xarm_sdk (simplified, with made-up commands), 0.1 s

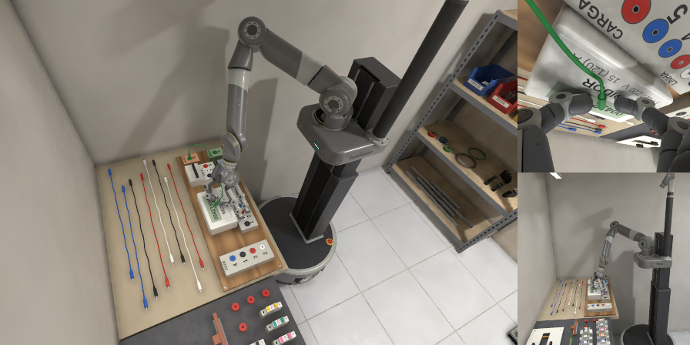R 550 43 938, 35 31 -88, -61 79 4, 25, tips 0 -25 158, 30 125 157, 0 23 160, -30 125 157. Base. Camera 768 675 1952, -34 -55 -76, -91 41 11
arm.set_servo_cartesian([550.0, 42.6, 938.2, 177.4, 27.7, -143.6])
arm.set_gripper_position(141)
arm.move_thumb(0.0, -25.5, 158.2)
arm.move_index(30.3, 124.8, 156.7)
arm.move_middle(0.0, 23.1, 160.5)
arm.move_ring(-30.3, 124.7, 156.7)
base.move(0.0, 0.0, 0.0)

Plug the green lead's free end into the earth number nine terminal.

arm.set_servo_cartesian([550.2, 42.0, 937.4, 177.5, 27.7, -143.6])
arm.set_gripper_position(142)
arm.move_thumb(0.0, -25.7, 158.3)
arm.move_index(30.3, 124.9, 156.6)
arm.move_middle(0.0, 22.8, 160.6)
arm.move_ring(-30.3, 124.1, 157.2)
base.move(-0.1, 0.0, 0.0)
